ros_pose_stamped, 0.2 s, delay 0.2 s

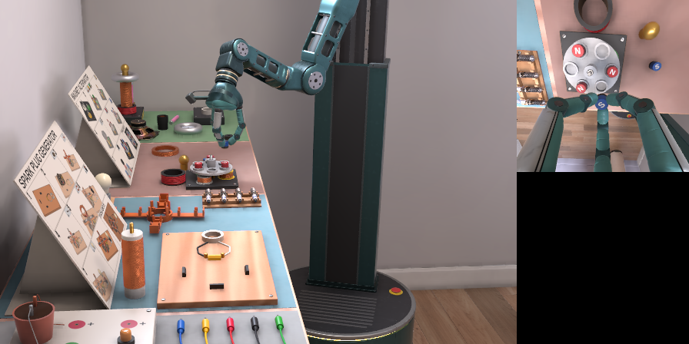R 433 -282 910, 0 0 -100, -99 15 0, 15, tips 0 -18 152, 13 7 152, -14 8 152. Base. Camera 2322 259 1470, -92 -22 -31, -23 97 1
pose: {position: {x: 0.4329, y: -0.2817, z: 0.9098}, orientation: {x: 0.654, y: -0.757, z: -0.001, w: 0.000}}
gripper: {position: 0.0154}
thumb: {thumb_x: 0.0000, thumb_y: -0.0177, thumb_z: 0.1519}
index: {index_x: 0.0127, index_y: 0.0073, index_z: 0.1516}
middle: {middle_x: -0.0136, middle_y: 0.0079, middle_z: 0.1520}
base: {forward: 0.0000, left: 0.0000, turn_left: 0.000}

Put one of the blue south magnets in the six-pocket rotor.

pose: {position: {x: 0.4335, y: -0.2824, z: 0.8997}, orientation: {x: 0.656, y: -0.755, z: -0.001, w: 0.000}}
gripper: {position: 0.0001}
thumb: {thumb_x: 0.0000, thumb_y: -0.0096, thumb_z: 0.1477}
index: {index_x: 0.0045, index_y: 0.0012, index_z: 0.1474}
middle: {middle_x: -0.0036, middle_y: 0.0009, middle_z: 0.1469}
base: {forward: 0.0001, left: 0.0000, turn_left: 0.000}
